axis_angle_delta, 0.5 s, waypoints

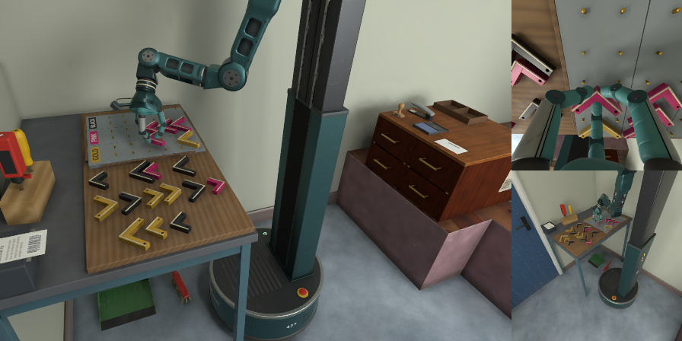R 442 -112 933, 0 1 -100, -51 -86 -1, 15, tips 0 -15 152, 13 8 151, -15 9 152. Base. Camera 559 945 1487, -37 -75 -55, -91 40 6

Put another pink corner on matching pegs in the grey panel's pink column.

position: 3.4 -11.7 0.0; rotation: -0.99 0.16 -0.05 0.5; gripper: 0.0; thumb: 0.0 1.9 -1.0; index: -2.1 -1.2 -1.3; middle: 2.4 -1.5 -1.5
base: 0.0 0.0 0.0
